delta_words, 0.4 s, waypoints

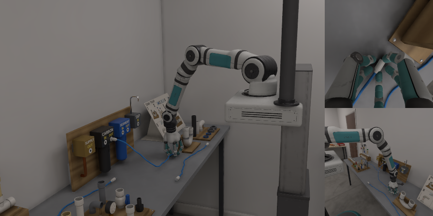R 43 692 1846, 8 98 17, 75 5 -66, 32, tips 0 -24 146, 25 -8 146, 14 19 147, -14 19 147, -23 -7 147. Base. Camera 711, -1 22 98, 100 4 0

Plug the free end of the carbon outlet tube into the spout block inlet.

R right 1 down 2 near 1 tipaway 0 close 17t500508500i500499500m494492499r505492499l508503499 B500500500
